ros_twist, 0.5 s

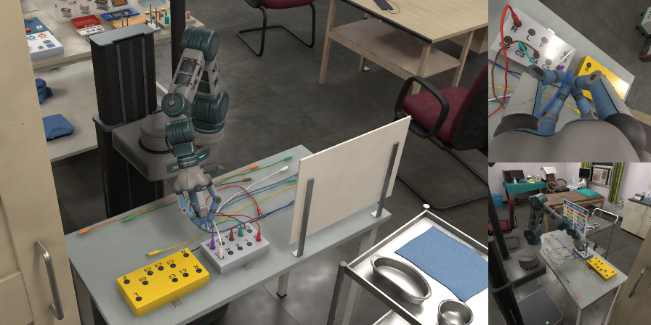R 500 -143 136, 53 -10 -84, -28 -96 -7, 14, tips 0 -23 157, 8 0 154, 0 10 158, -6 0 156. Base. Camera 1520 -892 1289, -60 53 -60, 63 77 5

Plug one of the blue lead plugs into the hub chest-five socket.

twist: {linear: {x: 0.031, y: 0.061, z: -0.020}, angular: {x: 0.64, y: 0.70, z: -0.36}}
gripper: {position: 0.000}
thumb: {thumb_x: 0.000, thumb_y: 0.000, thumb_z: 0.000}
index: {index_x: 0.000, index_y: 0.000, index_z: 0.000}
middle: {middle_x: 0.000, middle_y: 0.000, middle_z: 0.000}
ring: {ring_x: 0.000, ring_y: 0.000, ring_z: 0.000}
cmd_vel: {linear: {x: 0.000, y: 0.000}, angular: {z: 0.000}}
